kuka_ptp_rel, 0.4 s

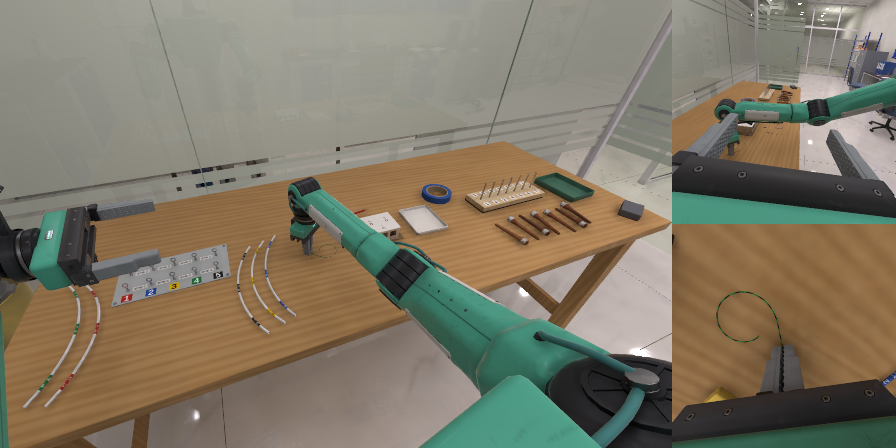R joints 56 18 -32 46 -143 94 154, 772 -318 12, 1 2 -100, -56 83 1, 2. L joints 40 10 -12 103 97 -82 135, 577 22 366, -5 -100 -7, -99 6 -10, 110. Torso joints 647. Camera 131 -44 651, 68 -40 -61, -50 -86 0

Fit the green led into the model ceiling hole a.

R: PTP_REL {A1 0.49, A2 0.70, A3 -0.12, A4 2.61, A5 0.27, A6 2.46, A7 0.82}
R: GRIP(0.0)
L: PTP_REL {A1 -0.03, A2 0.01, A3 0.01, A4 0.12, A5 0.00, A6 0.01, A7 0.06}
